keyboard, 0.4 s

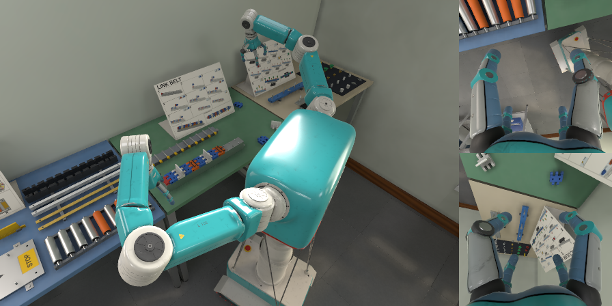R 144 607 1352, 21 94 28, -22 -23 95, 96, tips 0 -55 123, 55 0 123, 0 55 123, -54 0 123. L -237 700 513, 0 100 0, 28 0 96, 126, tips 0 73 123, 73 0 123, 0 -73 123, -73 0 123. Base. Camera 951, 2 70 72, 100 -2 0

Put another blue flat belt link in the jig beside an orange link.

R> a32 f51 w45 i1 q2 l1 x1
